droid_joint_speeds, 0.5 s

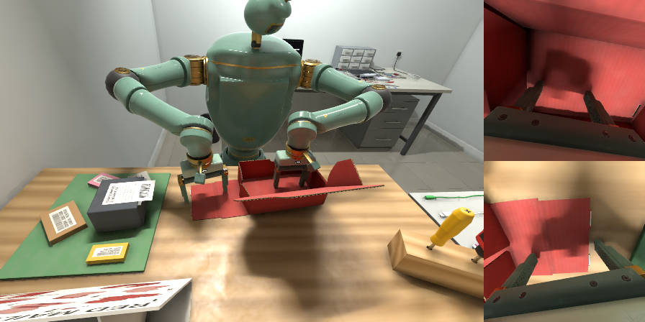R joints 111 39 -104 95 123 -91 67, 556 -184 19, -2 6 -100, 26 -96 -7, 110. L joints 107 26 -99 100 119 -98 107, 521 88 15, 1 0 -100, 5 -100 0, 79. Torso joints 188. Base. Camera 1044 -145 498, -80 11 -59, 9 99 5

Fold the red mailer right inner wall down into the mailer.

[-0.02, -0.05, 0.00, -0.01, -0.02, 0.02, 0.03, 0.00, 0.00, 0.00, 0.00, 0.00, 0.00, 0.00, 0.00, 0.27, 0.000, 0.000, 0.000, 0.000]
